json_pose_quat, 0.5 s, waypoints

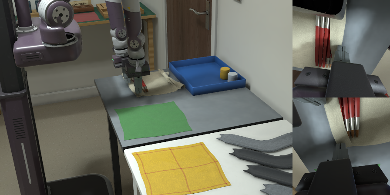R 362 -99 32, 0 7 -100, 100 1 0, 2. L 340 17 33, 8 -7 -99, -100 0 -8, 1. Base. Camera 21 -1671 766, 21 88 -43, 97 -25 -5
{"right": {"position": [0.362, -0.099, 0.032], "rotation": [0.024, -0.703, -0.711, -0.022], "gripper": 0.002}, "left": {"position": [0.340, 0.017, 0.033], "rotation": [0.003, -0.706, 0.707, -0.052], "gripper": 0.001}, "base": [0.000, 0.000, 0.000]}

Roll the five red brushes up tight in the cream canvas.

{"right": {"position": [0.364, -0.104, 0.019], "rotation": [0.024, -0.702, -0.711, -0.019], "gripper": 0.006}, "left": {"position": [0.339, 0.011, 0.029], "rotation": [0.001, -0.706, 0.707, -0.053], "gripper": 0.005}}
